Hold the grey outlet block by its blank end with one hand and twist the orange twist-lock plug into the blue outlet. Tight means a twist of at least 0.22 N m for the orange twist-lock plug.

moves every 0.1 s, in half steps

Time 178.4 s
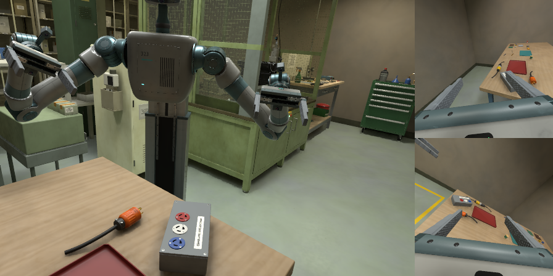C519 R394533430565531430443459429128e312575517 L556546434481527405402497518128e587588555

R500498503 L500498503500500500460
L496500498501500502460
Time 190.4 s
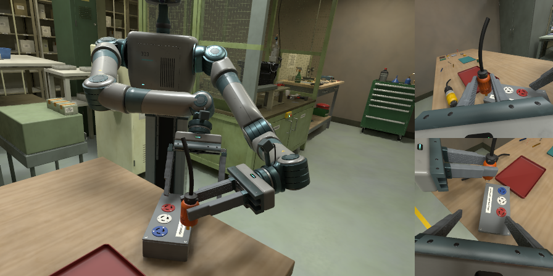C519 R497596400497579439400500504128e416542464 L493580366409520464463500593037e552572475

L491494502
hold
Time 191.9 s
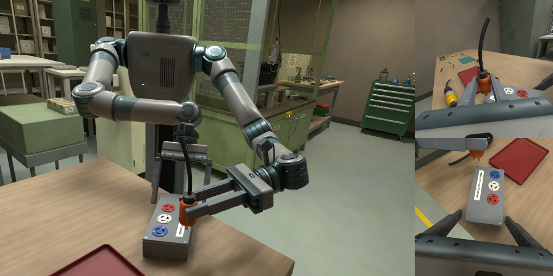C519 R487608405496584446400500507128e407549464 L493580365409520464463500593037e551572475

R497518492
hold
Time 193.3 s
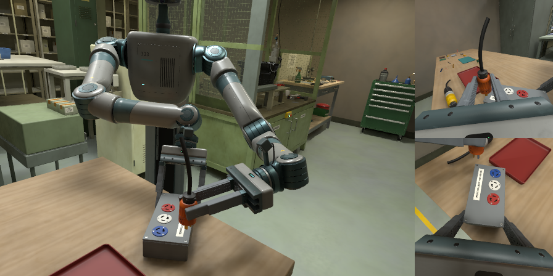C519 R487610404496584445400500507100e407550465 L492580365409520464463500593037e551572475

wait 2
R500498503500496500500 L496498505500494500500
R500498503500490500500 L495500506500488500500
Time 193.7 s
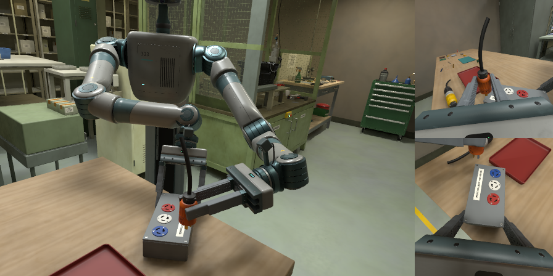C519 R487610404496584445400500507100e407550465 L492580366409520464463500593037e552573475

R500498503500480500500 L493506511500476500500
R498498504500472500500 L494508515500468500500
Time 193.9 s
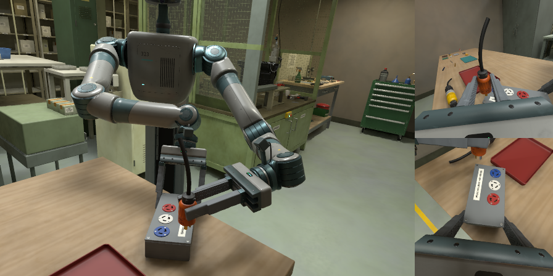C519 R487610404498584445400500503100e406550464 L492581366411521459458500591037e553575479

R497498502500464500500 L492510519498460501500
R497496502500460500500 L490508520498458501500
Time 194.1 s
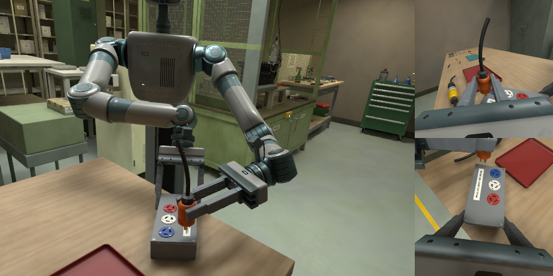C519 R487610404503584445400500494100e403550464 L492582367416521450449500586037e556580485

R497498500500458500500 L492506519498464501500
R497496500500462500500 L492500516497474502500
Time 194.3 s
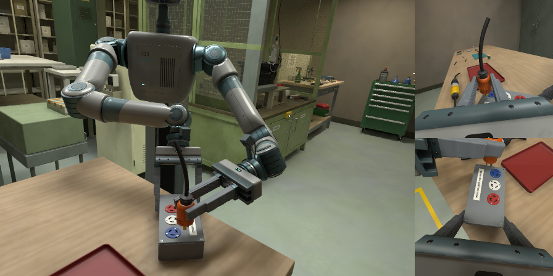C519 R487610404510584446402500482100e398550463 L491583368422521441440500580037e559584491

R499496498500470500500
R497498500500478500500
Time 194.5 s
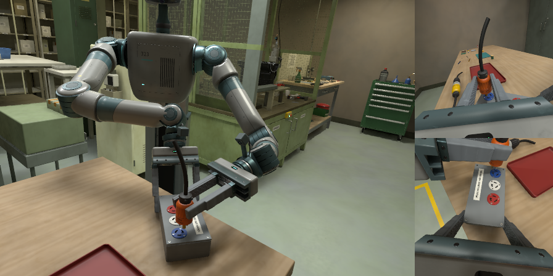C519 R487610404515584447404500473100e395549463 L491583369425520437435500576037e560586493

hold
hold
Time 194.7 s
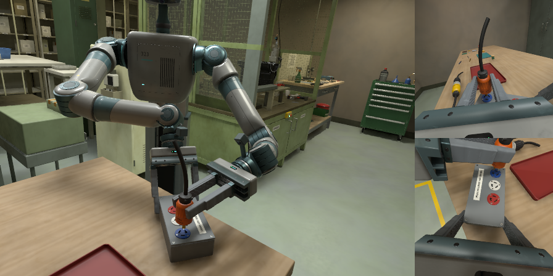C519 R487610404517584448405500468100e393549462 L491583369426520436435500576037e560586494

hold
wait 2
L497500502
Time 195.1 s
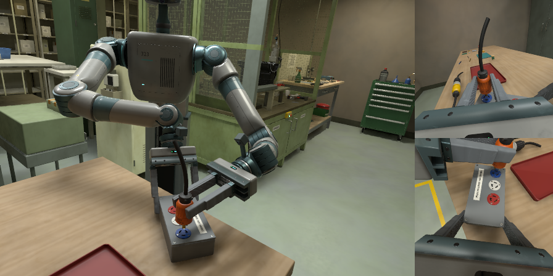C519 R487610404518584448405500468100e393549462 L491583369426520436435500576037e560586494

L497506502
L497512500502500499500
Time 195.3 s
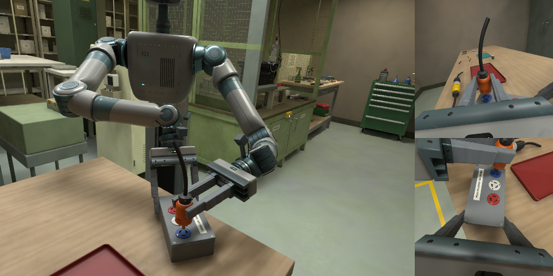C519 R487610404518584448405500468100e393549462 L491584369426520436435500576037e560586494

L497516500
L498516501
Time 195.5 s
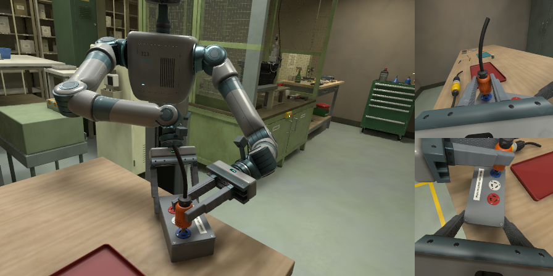C519 R487610404518584448405500468100e393549462 L491585369426520436435500576037e560586494

L498514501
L500514503
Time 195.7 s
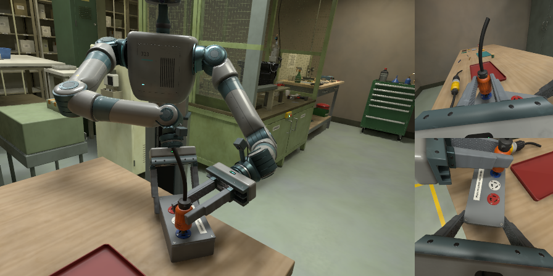C519 R487610404518584448405500468100e393549462 L491587369426521436435500576037e559587494

L500512503
L498510504
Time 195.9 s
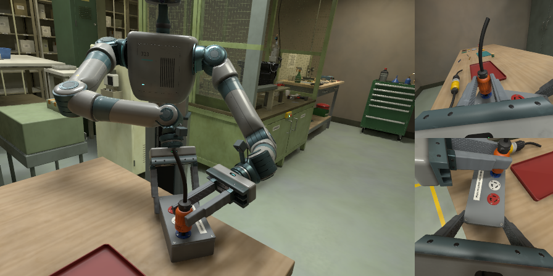C519 R487610404518584448405500468100e393549462 L491588369426521436435500576037e559587494

L497508502
hold
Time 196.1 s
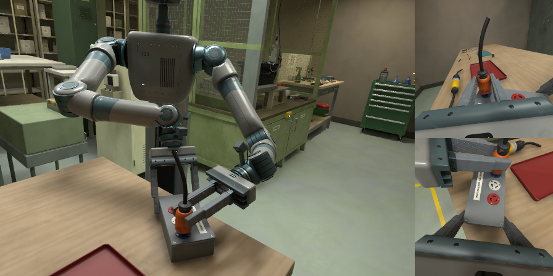C519 R487610404518584448405500468100e393549462 L491589369426521436435500576037e559588494

hold
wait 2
L497502502
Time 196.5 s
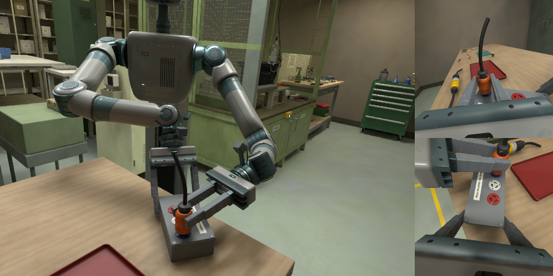C519 R487610404518584448405500468100e393549462 L491589369426521436435500576037e559588494

L497508502
L498514504
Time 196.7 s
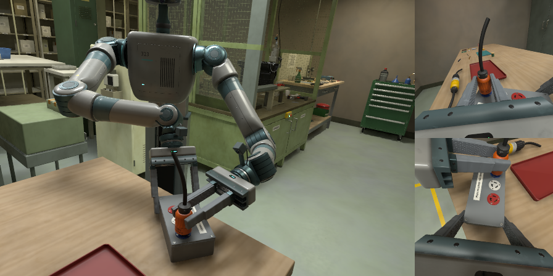C519 R487610404518584448405500468100e393549462 L491589369426521436435500576037e558588494

L498518504502500499500e484510499
L498524504e484510499
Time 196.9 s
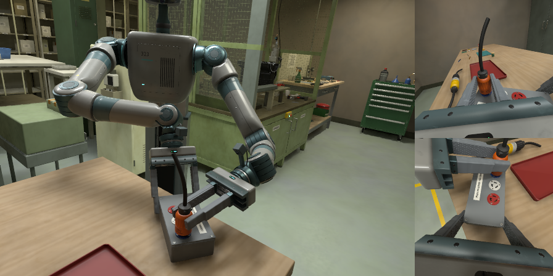C519 R487610404518584448405500468100e393549462 L491590369426520436435500576037e558588495

L497530502503500498500
L497536502
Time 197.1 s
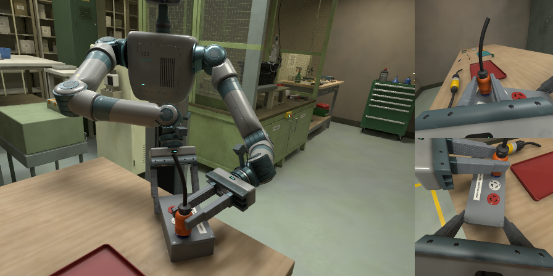C519 R487610404518584448405500468100e393549462 L491590369426520436435501576037e557589495

L497542502
L500546503
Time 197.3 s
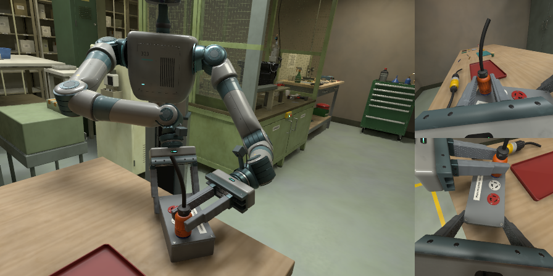C519 R487610404518584448405500468100e393549462 L491592369426520436435501576038e556590495

L500536503
L500538503505498494500
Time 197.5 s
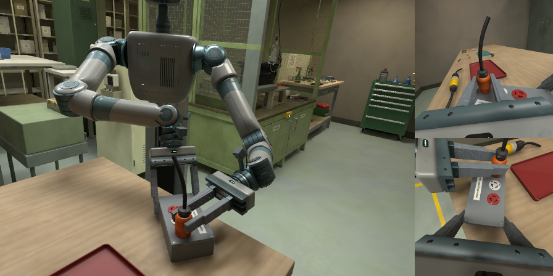C519 R487610404518584448405500468100e393549462 L491592369426519436435500576038e556590495

hold
hold
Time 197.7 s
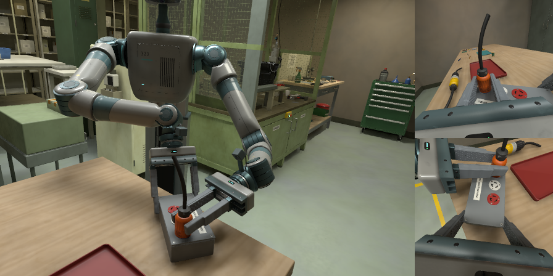C519 R487610404518584448405500468100e393549462 L491593369426519436434500575038e556590495

hold
hold
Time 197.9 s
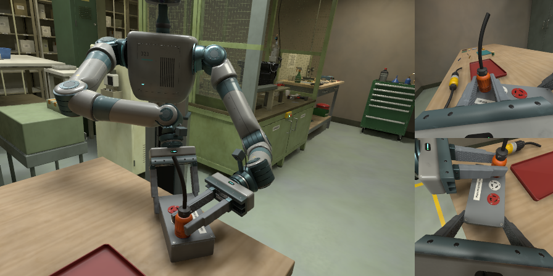C519 R487610404518584448405500468100e393549462 L491593369426520436434500575037e556590495

L498522504505506496500
L498518504503510498500
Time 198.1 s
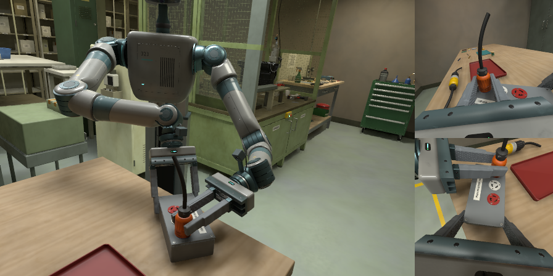C519 R487610404518584448405500468100e393549462 L491593369425520436435500576037e556590495

L496514505503520498500
L496510505503526498500
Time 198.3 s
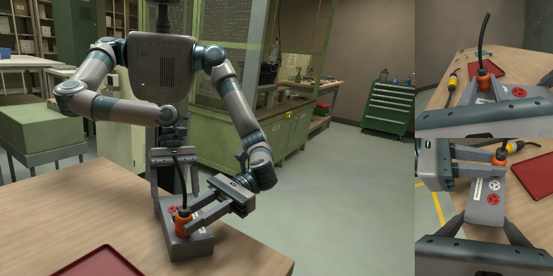C519 R487610404518584448405500468100e393549462 L491593369422519440439500579037e555590494

L496506505502532496500
L496504505502536496500
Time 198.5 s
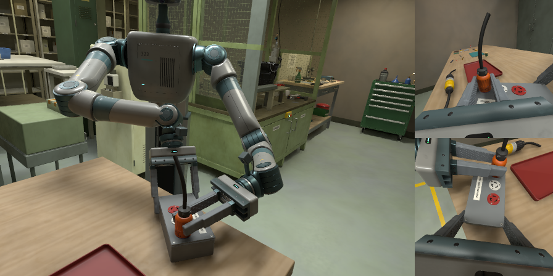C519 R487610404518584448405500468100e393549462 L490593369417520447446500584037e554587490

L496504505500538497500
L496504505500538497500
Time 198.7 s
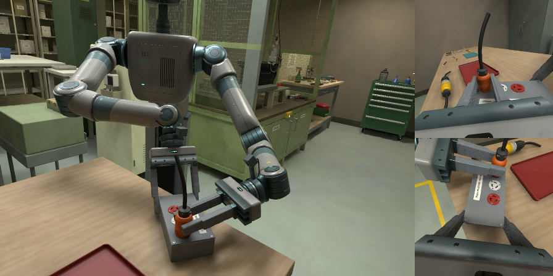C519 R487610404517584448405500468100e393549462 L490593369412520456455500589037e552584486

L496504505500536497500
L496504505500536497500
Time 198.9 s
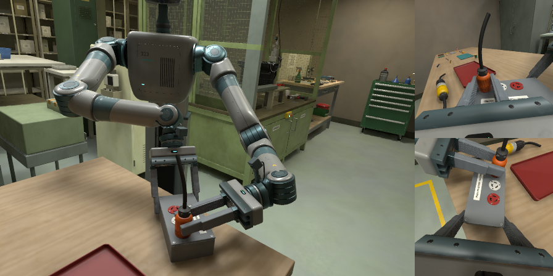C519 R487610404517584448405500468100e393549462 L490593370408520465464500593037e550580480

L496504505500532497500
L498504507500526497500
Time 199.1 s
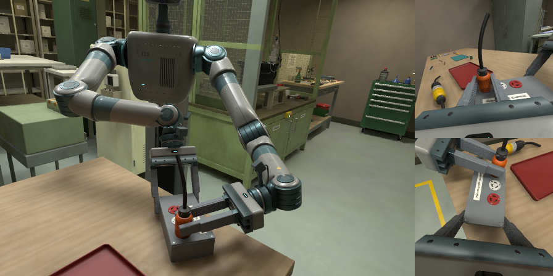C519 R487610404517584448405500468100e394549462 L490594370406520471470500596037e547574474

L499502506
L499502506500510497500
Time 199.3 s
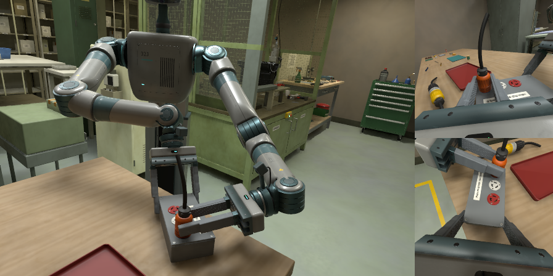C519 R487610404517584448405500468100e393549462 L490594370405520476476500597037e545570471

L501498504
L501494504
